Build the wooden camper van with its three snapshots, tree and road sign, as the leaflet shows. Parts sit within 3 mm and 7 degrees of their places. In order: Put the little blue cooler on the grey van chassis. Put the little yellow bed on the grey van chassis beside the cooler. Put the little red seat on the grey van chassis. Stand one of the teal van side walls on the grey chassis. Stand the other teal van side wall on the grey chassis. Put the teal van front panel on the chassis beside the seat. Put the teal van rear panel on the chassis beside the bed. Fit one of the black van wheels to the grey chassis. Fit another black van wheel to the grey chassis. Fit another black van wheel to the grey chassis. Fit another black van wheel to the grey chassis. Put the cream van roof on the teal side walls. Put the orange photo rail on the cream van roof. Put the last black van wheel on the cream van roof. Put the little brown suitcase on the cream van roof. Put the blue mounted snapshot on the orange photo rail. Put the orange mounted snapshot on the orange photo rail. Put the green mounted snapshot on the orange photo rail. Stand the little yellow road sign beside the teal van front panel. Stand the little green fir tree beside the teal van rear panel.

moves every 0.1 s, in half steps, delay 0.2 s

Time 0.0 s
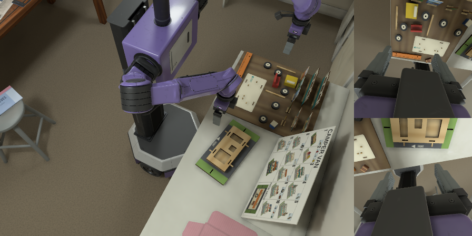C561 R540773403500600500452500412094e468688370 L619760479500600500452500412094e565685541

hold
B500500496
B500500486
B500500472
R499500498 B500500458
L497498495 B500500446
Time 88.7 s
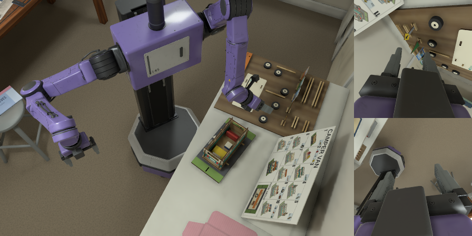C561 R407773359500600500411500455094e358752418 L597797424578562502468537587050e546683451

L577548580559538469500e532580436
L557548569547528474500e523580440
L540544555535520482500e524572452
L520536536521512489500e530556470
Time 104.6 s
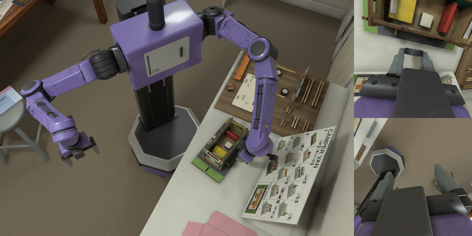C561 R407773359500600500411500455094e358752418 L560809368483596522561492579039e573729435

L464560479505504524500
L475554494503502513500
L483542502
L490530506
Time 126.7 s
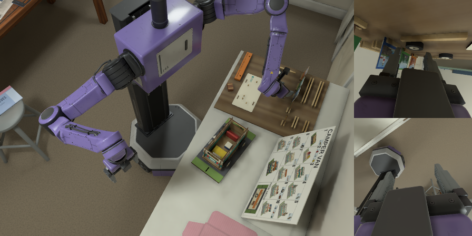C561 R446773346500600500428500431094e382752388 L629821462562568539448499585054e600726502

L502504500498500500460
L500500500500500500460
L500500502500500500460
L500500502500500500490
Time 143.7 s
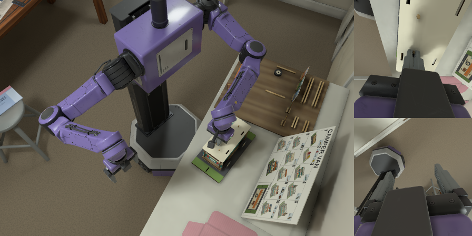C561 R446773346500600500428500431094e382752388 L536796382500600500576500435005e573747457

L501504502
L501508502
L500512502
L500510500
L500508500
L502504499
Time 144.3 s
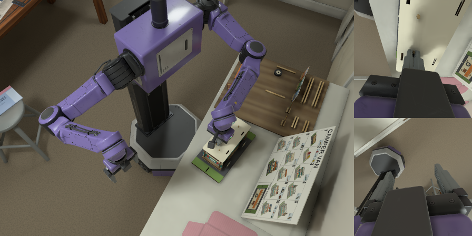C561 R446773346500600500428500431094e382752388 L537797382500600500576500435005e573748457

L503502497
L505500497
L505500497
L505500497
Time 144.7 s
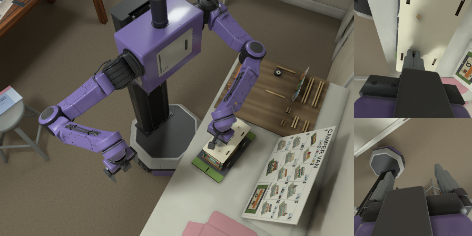C561 R446773346500600500428500431094e382752388 L537798382500600500576500435005e573748457

L502502499
L500502500
L498504501
L497504503
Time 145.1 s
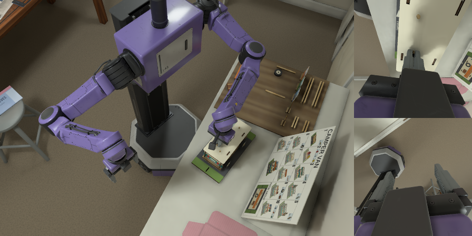C561 R446773346500600500428500431094e382752388 L537798381500600500576500435005e573748457

L497506503
hold
L499504504
L500504502e500510502
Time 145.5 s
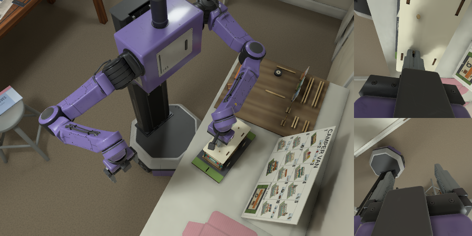C561 R446773346500600500428500431094e382752388 L537799382500600500576500435005e573749457

hold
hold
hold
hold
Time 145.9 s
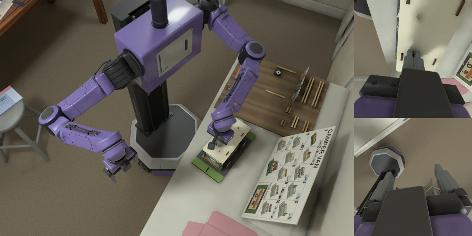C561 R446773346500600500428500431094e382752388 L537799382500600500576500435005e573750457

L500502500500500500512
hold
hold
hold
L500496500
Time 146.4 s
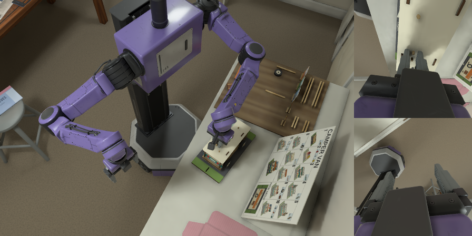C561 R446773346500600500428500431094e382752388 L537799382500600500576500435017e573750457

L500490500
L500480500
L500466500
L500456500
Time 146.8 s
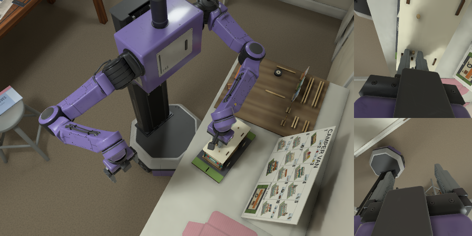C561 R446773346500600500428500431094e382752388 L537798382500600500576500435017e573749457

L500450500
L500454500
L500462500
L500476502
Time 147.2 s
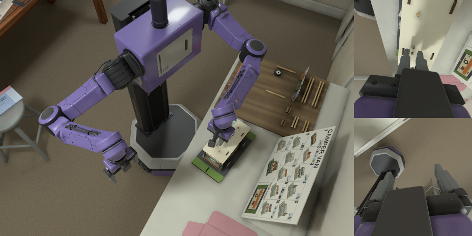C561 R446773346500600500428500431094e382752388 L537791382500600500576500435017e573745457

hold
hold
L502498500
hold
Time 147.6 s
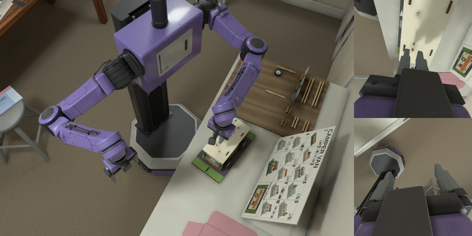C561 R446773346500600500428500431094e382752388 L537788382500600500576500435017e573743457

hold
B498500497
B492500487
B482500471
R493498504 L493498502 B472501455
Le497506497 B465502442
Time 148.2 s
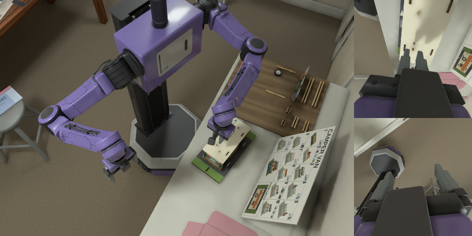C561 R442773347500600500426500432094e376752393 L534789381500600501575501434017e570743456

R490498506 L491496504 B459503432
L496498501500502500500 B455503427
B452503425
B453503426
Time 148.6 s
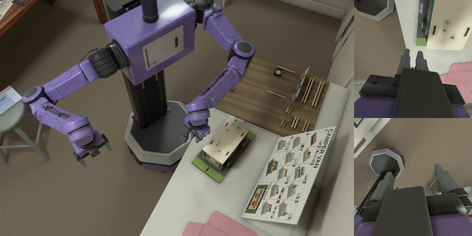C561 R409773366500600500416500446094e351753425 L505788384500600500562500422017e553743450

B455503428
B460503436
B466502447
B475501461
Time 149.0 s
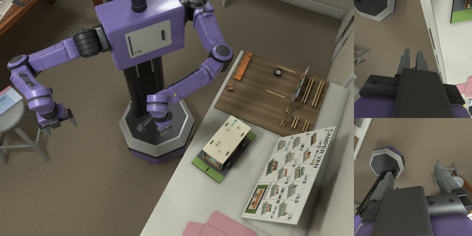C561 R374773398500600500406500465094e330753466 L471788395500600501544500410017e532743449

L507502496 B484501476
R506500493 L507502496 B493500489
R506500493 L507502496500498500500
hold
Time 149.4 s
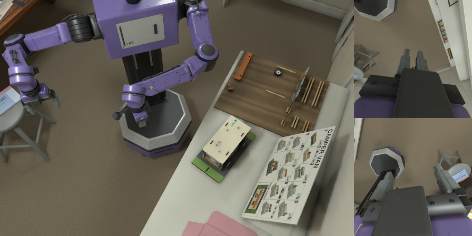C561 R360773415501600499403500474094e325753482 L457788403500600500535500406017e525743450

hold
hold
L500498502500498500533
L505500503500492500500
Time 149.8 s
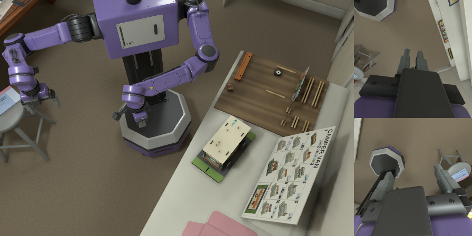C561 R360773415500600500403500475094e324752482 L457788402500600500535500407017e525743450

L511502505500482500500
L521504513500464500500
L532506522500444500500
L542506529500424500500e555484511
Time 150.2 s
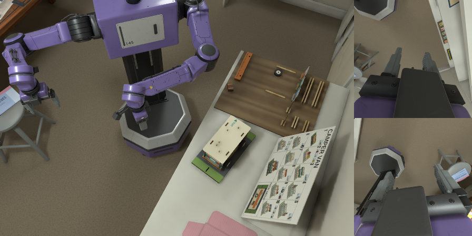C561 R360773415500600500403500475094e324752483 L458788403500600500541500409050e527742451

L551508535500412500500e564480516
L555508536500404500500e569476521
L559510537500400500500e567472522
L559510537500398500500e568468527
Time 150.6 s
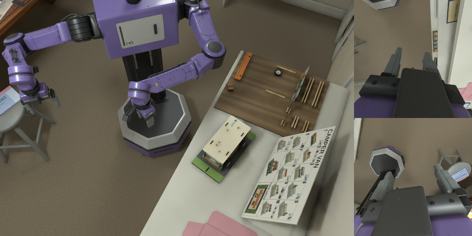C561 R360773415500600500403500475094e324752483 L463789407500600500568500427050e534740452

L561510537502398500500e563470528
L561508537502398500500e562466532
L561510537502398500500e558468533
L561508535500398498500e554468534
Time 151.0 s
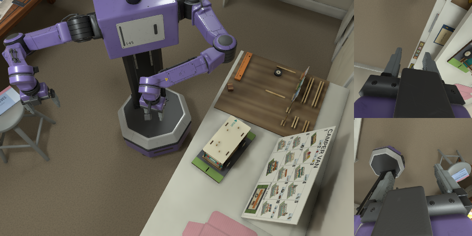C561 R360773415500600500403500475094e324752483 L474791413500600500598500481050e547735457

L561508535500398498500e551470535
L561508535500398500500e552470539
L561510537500398500500e550472541
L563510536502398500500e551472545
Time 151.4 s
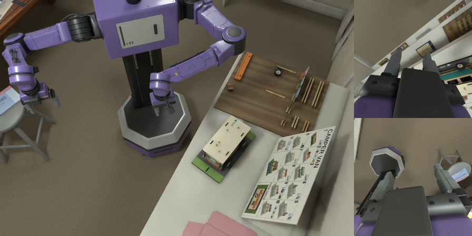C561 R360773415500600500403500475094e324752483 L483792419501600499593500536050e556730463

L563510536502400500500e548474547
L564508534502400500500e546476548
L563508536500400500500e544478550
L565510536500398500500e541480551
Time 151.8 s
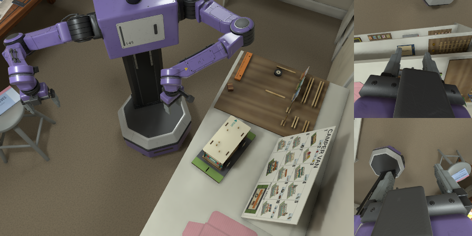C561 R360773415500600500403500475094e324752483 L493794425500600500560500580050e564725470

L567510537500398498500e544482556
L568510535502398500500
L570510535502398500500
L570510535500398500500
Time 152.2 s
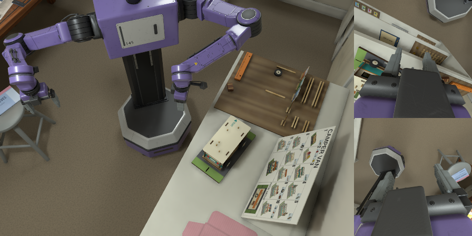C561 R360773415500600500403500475094e324752483 L503795430500600499509500600050e571723479

L572510536500398498500e541496568
L574508536500400498500
L575508537502400500500
L577510537500400500500
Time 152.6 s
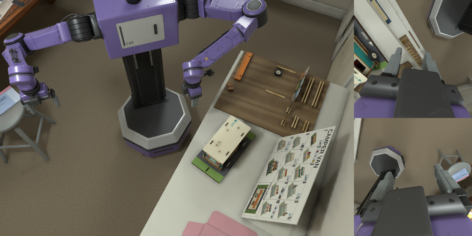C561 R360773415500600500403500475094e324752483 L514797436500600499454501589050e577721490

L579510540500398500500
L581510540500398500500e532524588
L581508540500398500500e528530589
L585510541502398500500e525540592
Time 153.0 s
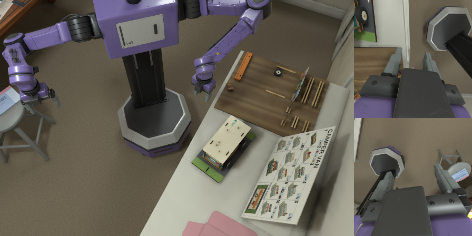C561 R360773415500600500403500475094e324752483 L527798442500600499414500552050e583723503

L585510541502398500500e520544595
L588510544502398499500
L590510546500398498500
L589510548500400498500
